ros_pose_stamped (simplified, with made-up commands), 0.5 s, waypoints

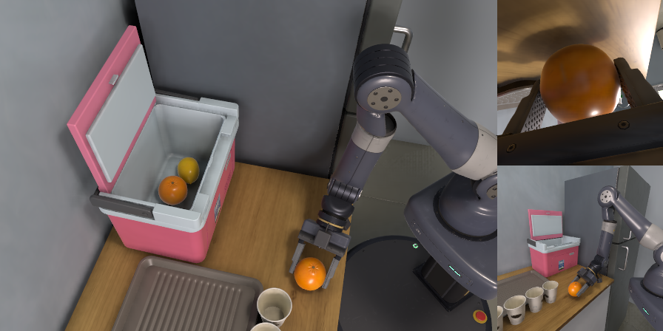R 452 -89 39, 69 42 -59, -52 86 1, 72. Camera 809 231 1090, -31 -51 -80, -85 52 -1
pose: {position: {x: 0.4524, y: -0.0890, z: 0.0391}, orientation: {x: -0.239, y: 0.860, z: 0.123, w: 0.433}}
gripper: {position: 0.0719}

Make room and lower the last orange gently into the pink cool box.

pose: {position: {x: 0.5179, y: -0.1890, z: 0.1885}, orientation: {x: -0.226, y: 0.858, z: 0.117, w: 0.446}}
gripper: {position: 0.0691}
